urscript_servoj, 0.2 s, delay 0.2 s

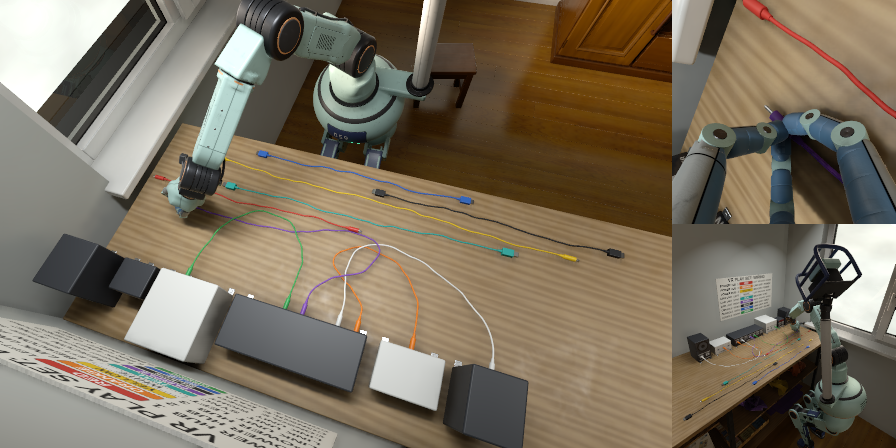R joints 20 30 89 133 -45 102, 510 -342 803, 2 -62 -78, -3 78 -62, 0, tips 0 -4 141, 10 2 144, -9 2 144. Torso joints 97. Base. Camera 797 269 1649, -38 -18 -91, -31 95 -6
servoj([0.3510, 0.5190, 1.5469, 2.3162, -0.7809, 1.7724])
rq_move(255)
set_thumb([0.000, -0.004, 0.141])
set_index([0.010, 0.002, 0.144])
set_middle([-0.009, 0.002, 0.144])
set_torso([0.097])
set_base([0.000, 0.000, 0.0000])

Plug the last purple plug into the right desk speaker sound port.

servoj([0.3538, 0.4900, 1.5367, 2.3447, -0.8063, 1.7300])
rq_move(211)
set_thumb([0.000, 0.012, 0.129])
set_index([-0.020, -0.012, 0.118])
set_middle([0.021, -0.012, 0.118])
